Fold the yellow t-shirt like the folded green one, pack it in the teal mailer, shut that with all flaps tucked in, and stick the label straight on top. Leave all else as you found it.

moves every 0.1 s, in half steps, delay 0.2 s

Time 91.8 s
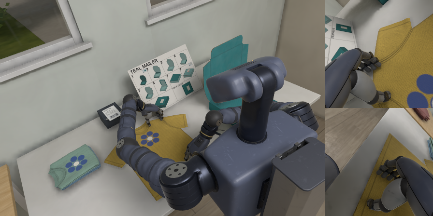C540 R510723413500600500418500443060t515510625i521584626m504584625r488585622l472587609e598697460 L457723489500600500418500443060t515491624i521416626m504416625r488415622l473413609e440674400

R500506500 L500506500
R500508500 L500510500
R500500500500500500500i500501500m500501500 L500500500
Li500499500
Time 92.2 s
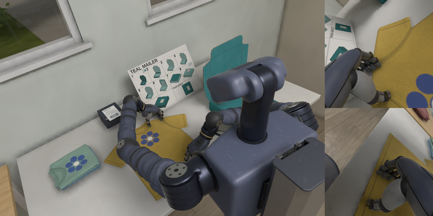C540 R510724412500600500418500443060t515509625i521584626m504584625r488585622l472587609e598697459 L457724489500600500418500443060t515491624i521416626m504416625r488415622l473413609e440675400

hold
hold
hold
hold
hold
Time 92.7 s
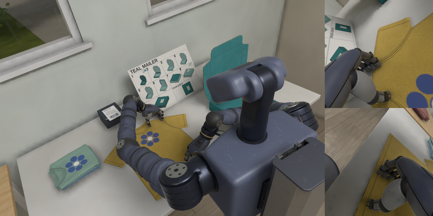C540 R510724412500600500418500443060t515509625i521584626m504584625r488585622l472587609e598697459 L457724489500600500418500443060t515491624i521416625m504416625r488415622l473413609e440675400

R500502500 L500502500m500499500
R500506500 L500504500
R500508500m500500501
L500506500
R499510502
R499508502
Rt500501499 Li501499500
Ri501501499m500501500 L499508502t500499500
Lm499500501
Rt500501500m500502500
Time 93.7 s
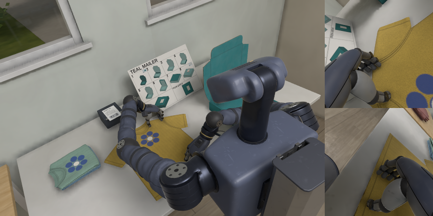C540 R510724412499600500418500443060t515509624i521584625m504584625r488585622l472587609e598697459 L457724489500600501418501443060t515491624i521416625m504416625r488415622l473413609e440675400

Rm500502501
Ri500501501 L498508499
Rt500503501i500498501m500501501r500499500l500498500 Li500500499m500500501r500501500l500502500
Rt500507501i500494501m500496501r500495500l500494500 Lt500495500i500505500m500505500r500505500l500506500
Rm500495500l500494500 Ll500506500
Rt500505500i500495500m500495500r500495500l500494500 Lt500495500i500506501m500505500r500505500l500506500
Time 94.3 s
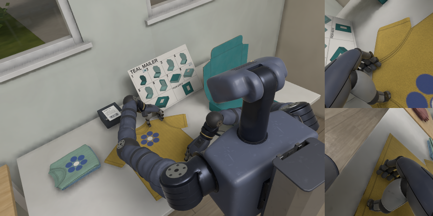C540 R510724412499600500418499443060t515509624i521584625m504584625r488584622l472585609e598697459 L457724489500600501418501443059t515491624i521416625m504416626r488415622l473415609e440675400

Rt500504500i500495500m500495500r500495500l500494500 L498506499t500496500i500505500m500505500r500505500l500506500
R501506502t500504500i500495500m500495500r500495500l500494500 Lt500496500i500505500m500505500r500505500l500506500
Rt500504500i500495500m500495500r500495500l500494500 Lt500496500i500506500m500505500r500505500l500506500
Rt500505500i500494500m500495500r500495500l500494500 Lt500495500i500505500m500505500r500505500l500506500
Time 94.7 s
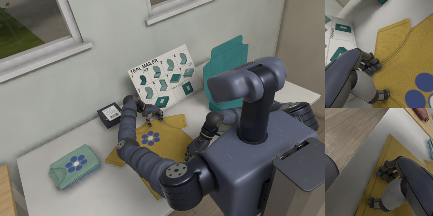C540 R510724412499600500418500443051t515513624i521579626m504579625r488578622l472578609e598697459 L457724489500600501418501443050t515487624i521422626m504422625r488421622l473422609e440675400

R500508500i500494500m500495500r500495500l500495500 Lt500495500i500505500m500505500r500505500l500505500
Rt501505500i500494500m500495500r500495500l500495500 Lt500495500i500506500m500505500r500505500l500505500
Rt501505500i500494500m500495500r500495500l500495500 Lt500495500m500505500r500505500l500505500
Rt501506500i500494500m500495500r500495500l500495500 Lt500495500i500506500m500505500r500505500l500505500
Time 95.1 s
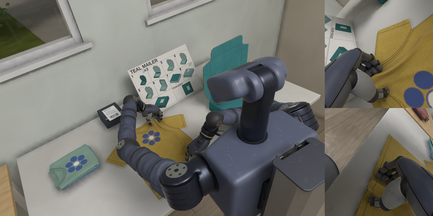C540 R510724412499600500418500443040t514517624i521572626m504572625r488571622l472570609e598697459 L457724489500600500418501443038t515482625i521428626m504429625r488429622l473430609e440675400

Rt501506500i500494500m500495500r500495500l500495500 Lt500494500i500506500m500505500r500505500l500505500
R501506502t500506500i500494500m500495500r500495500l500495500 Lt500494500i500506500m500505500r500505500l500505500
Rt500506500i500494500m500495500r500495500l500495500 Lt500494500i500506500m500505500r500505500l500504500
R501508502t500506500i500494500m500495500r500495500l500495500 Lt500494500i500506500m500505500r500505500l500505500
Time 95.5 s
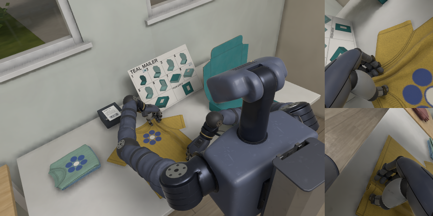C540 R510724412500600500418500443029t515522625i521565626m504566625r488565622l472563609e598697459 L457724489500600500418500443027t515477625i521435626m504435625r488435622l472437609e440675400

Rt500507500i500493500m500495500r500495500l500495500 Lt500493500i500506500m500505500r500505500l500505500
Rt501507500i500493500m500495500r500495500l500495500 Lt500493500i500506500m500505500r500505500l500505500
Rt501507499i500493499m500495500r500494500l501495500 Lt500493500i500506500m500505500r500505500l500505500
Rt501507499i500493499m500495500r500494500l501495500 Lt500492499i500507499m500505500r500505500l500505500
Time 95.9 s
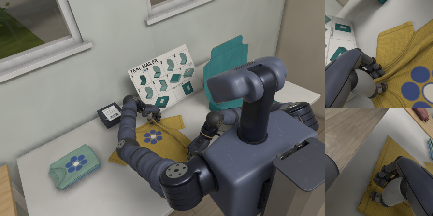C540 R510724412499600500418500443017t514527625i521559626m504560625r488559622l472557609e598697459 L457724489500600500418500443015t515471625i521441626m504441625r488441622l472442609e440675400

Rt500506500i500494499m500495500r500494500l500495500 Lt500492499i500507499m500505500r500505500l500505500
Rt500506500i500494499m500495500r500494500l500496500 Lt500492499i500506499m500505500r500505500l500504500
Rt500501500i500495499m500495500r500495500 Lt500497499i500506498m500506499r500506500
Rm500494500 Lm500506499
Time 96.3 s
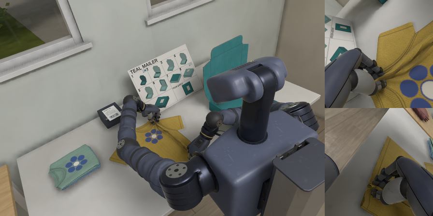C540 R510724412500600500418500443005t515533625i521552626m504553625r488551622l472550609e598697459 L457724489500600500418500443003t515466625i522448626m504447626r488448622l472449609e440675400

R499508502t501506499i499498499m500499499 Lt501484495i499508497m500504498
Rt502524493i498490496m500496497 Lt503468488i497515494m501507496
Rt505539483i497482492m501492495 Lt505455476i496523488m501510493
Rt507546475i497477488m501489494 Lt506454474i496525487m501512493
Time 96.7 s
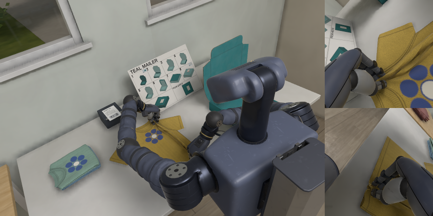C540 R510724412500600500418500443002t515532625i521549625m504550625r488547622l472549609e598697459 L457724489500600500418500443002t515466625i522449626m504449626r488453622l472451609e440675400

Rt507545474i497476487m501488493 Lt506454474
R500506500t506545474 L499506502
Rm501488494
R500508500
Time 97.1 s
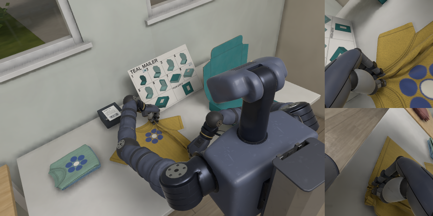C540 R510724412500600500418500443000t515536625i521549625m504550625r488547622l472549609e598697459 L457724489500600500418500443000t515464625i521449626m501449625r488453622l472451609e440675400

hold
Rt506544475
hold
R500506500
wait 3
R502508501
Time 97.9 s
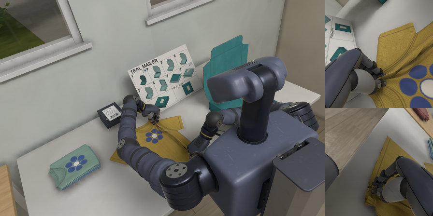C540 R510724412500600500418500443000t515536625i521550625m507550625r488547622l472549609e598697459 L457724489500600500418500443000t515464625i521449626m501449625r488453622l472451609e440675400

hold
hold
R500506500
hold
hold
R500508500
hold
hold
R500506500
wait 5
R506488502 L501488502501500498500
R509468505 L505468506501500496500
R511452505 L508450507504500495500
R515444506 L513442506506500495500t506456474i497528485m504513493
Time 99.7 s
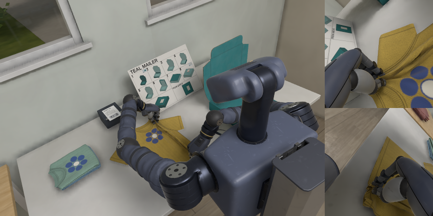C540 R511722413500600500418500443000t515537625i522550626m507550626r488547622l472549609e598696460 L458722489501600500418501443000t515463625i521448626m501449625r488453622l472451609e440675400

R521440508 L514438508506500493500
R522438511 L518436511504500493500
R525436514 L523438513504500493500
R529436515 L527436514505500491500
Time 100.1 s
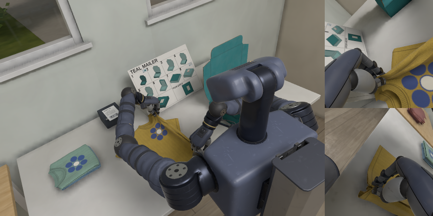C540 R514709415500600500418500443000t515537625i522550626m507550626r488547622l472549609e598691463 L460709491506600504418507443000t516461624i522447627m502451625r488453622l472451609e439671400

R531438515 L532436513507500492500
R532440513 L533440514506500493500e505474512
R531444515 L533446516504500493500t505457475
R533450516 L531452515504500493500
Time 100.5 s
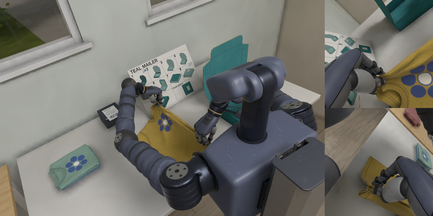C540 R521695418500600500418500443000t515537625i522550626m507550626r488547622l472549609e601682467 L467695495512599508419514444000t516461624i522447627m502451625r488453622l472451609e440667403

R531458515 L530458513504500495500
R526466512 L526464512504500495500
R515480506 L515480506
L504494501
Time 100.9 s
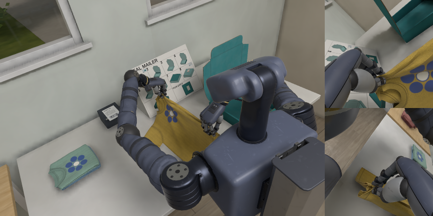C540 R527684421500600500418500443000t515537625i522550626m507550626r488547622l472549609e607675469 L474685498516598511419519444000t516460624i522446627m502451625r488453622l472451609e442662406

hold
hold
hold
L502500501
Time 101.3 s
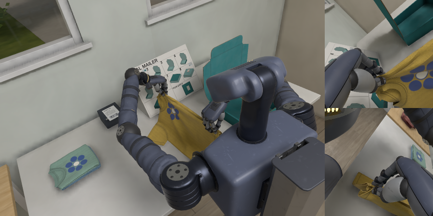C540 R529683422500600500418500443000t515537625i522550626m507550626r488547622l472549609e608673469 L475683498517598511420520444000t516460624i522446627m502451625r488453622l472451609e443661406

hold
hold
hold
hold
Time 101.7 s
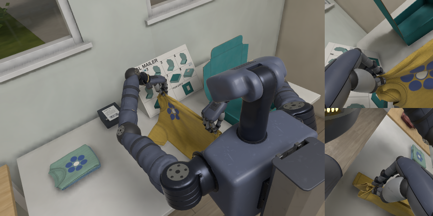C540 R529683422500600500418500443000t515537625i522550626m507550626r488547622l472549609e608673469 L475683498517598511420520444000t516460624i522446627m502451625r488453622l472451609e443661407

hold
hold
hold
hold
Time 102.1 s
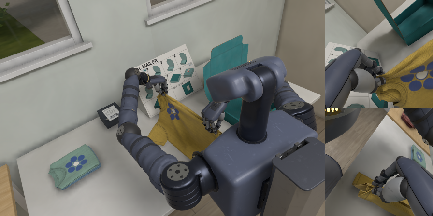C540 R529683422500600500418500443000t515537625i522550626m507550626r488547622l472549609e608673469 L475683499517598511420520444000t516460624i522446627m502451625r488453622l472451609e443661407

R508490502 L506490502502500499500
R515480506 L515480506503500497500
R522470509 L522470509504500495500
R528462510 L526462510504500493500
R530454511 L528452510506500493500
